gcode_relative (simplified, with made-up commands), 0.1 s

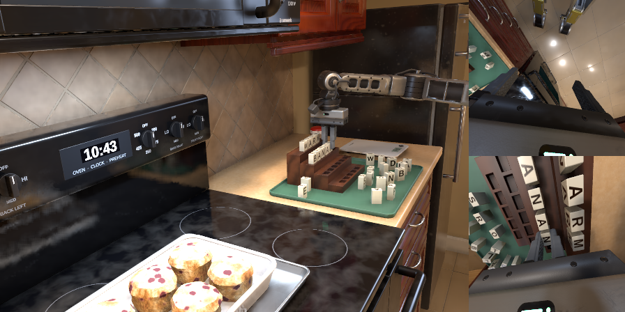R 405 -551 101, 0 0 -100, 66 -75 0, 15. L 280 -11 276, 0 0 -100, 0 100 0, 110. Camera 1006 612 470, -22 -93 -29, -97 25 -6

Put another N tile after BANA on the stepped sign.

T1 G91 G1 X0.0 Y0.0 Z-0.3 A-0.1 B-0.1 C0.0 S25.7
